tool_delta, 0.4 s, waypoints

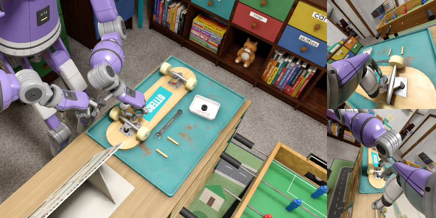R -202 791 558, 0 100 0, 91 1 41, 74, tips 14 2 124, 24 91 126, 7 92 125, -10 40 66. L -29 899 645, 0 100 0, -100 0 -4, 1, tips 18 -35 107, 19 -59 109, 6 -44 74, -10 -40 66. Base. Camera 967, 7 79 60, 100 -9 0

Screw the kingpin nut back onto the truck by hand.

R500500500500500500501t500500500i500500500m500500500r500500500 L502498500500500580499t500499498i500504497m500500497r500500497 B500500500
